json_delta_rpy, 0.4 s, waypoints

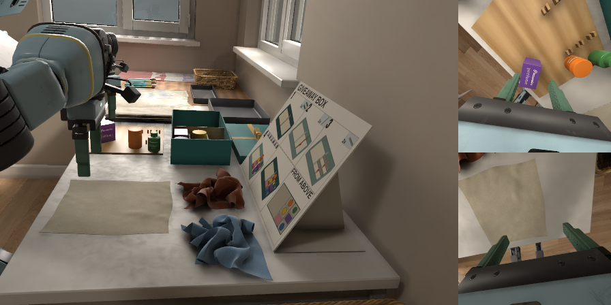R 402 -158 150, 0 0 -100, 0 -100 0, 110. L 354 344 103, 1 0 -100, 63 -77 0, 58. Base. Camera 552 -887 444, 15 92 -35, 99 -14 7

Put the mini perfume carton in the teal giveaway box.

{"right": {"position": {"x": 0.0, "y": 0.1, "z": 0.1}}, "left": {"position": {"x": -11.1, "y": 2.5, "z": -35.2}, "rotation": {"roll": -0.4, "pitch": 0.5, "yaw": 0.2}}, "base": {"forward": 0.0, "left": 0.1, "turn_left": 0.0}}
